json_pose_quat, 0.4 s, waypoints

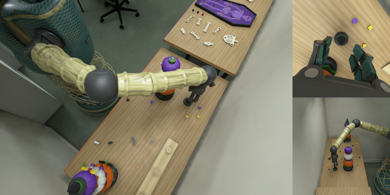R 917 -251 119, -1 -2 -100, -5 -100 2, 58. Base. Camera 694 -650 947, -7 38 -92, 99 15 -1
{"arm": {"position": [0.917, -0.251, 0.119], "rotation": [0.008, 1.000, -0.025, -0.003], "gripper": 0.058}, "base": [0.000, 0.000, 0.000]}

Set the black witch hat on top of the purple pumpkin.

{"arm": {"position": [0.917, -0.253, 0.024], "rotation": [0.000, 1.000, -0.019, 0.001]}}
